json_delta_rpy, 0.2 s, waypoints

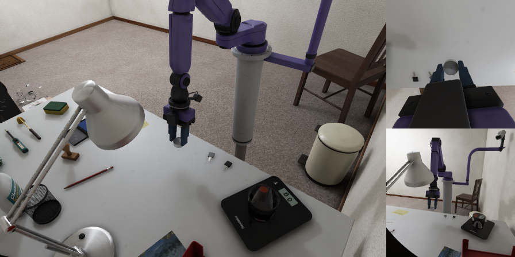R 480 3 102, 21 2 -98, 13 -99 0, 37. Camera 876 444 674, -55 -51 -67, -64 77 -6

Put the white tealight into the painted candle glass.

{"arm": {"position": {"x": 11.7, "y": 48.6, "z": 10.0}, "rotation": {"roll": 0.0, "pitch": 0.0, "yaw": 7.0}, "grip": 0.37}}
